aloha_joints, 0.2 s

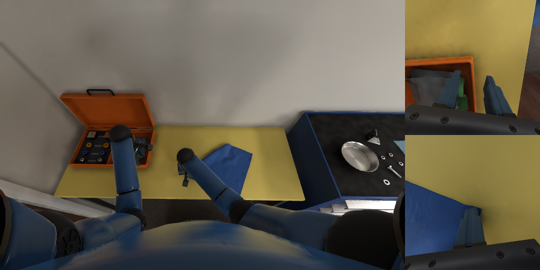R joints -41 13 73 0 -86 34, 407 70 14, 0 -1 -100, -14 99 -1, 0. L joints 15 5 105 0 -109 60, 447 312 128, 0 0 -100, -96 26 0, 42. Torso joints 774. Base. Head 0 57. Camera 99 0 887, 54 0 -84, 0 -100 0
[0.257, 0.082, 1.828, 0.000, -1.906, 1.046, 0.44, -0.722, 0.235, 1.272, -0.007, -1.507, 0.586, 0.00, 0.774, 0.000, 0.000, 0.000, 0.000, 1.001]

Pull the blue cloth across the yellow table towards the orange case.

[0.257, 0.083, 1.826, 0.000, -1.906, 1.046, 0.44, -0.749, 0.268, 1.218, -0.001, -1.483, 0.606, 0.00, 0.774, 0.000, 0.000, 0.000, -0.001, 1.001]
